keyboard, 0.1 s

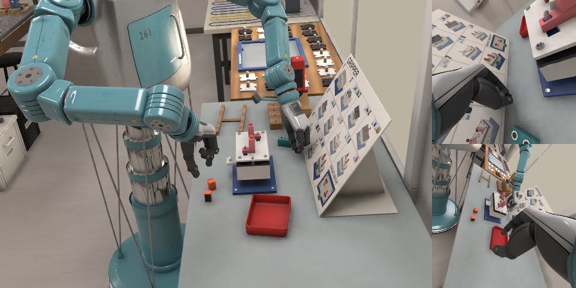R -80 581 892, 0 100 1, 56 -1 83, 19, tips 15 23 124, 15 70 125, 7 44 74. L 175 766 1236, 0 100 -1, -47 1 88, 2, tips 15 -35 125, 16 -59 126, 7 -44 70. Base. Camera 1599, -4 51 86, 100 9 0

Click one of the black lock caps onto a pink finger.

L> a5 r12 s5 e1 x2
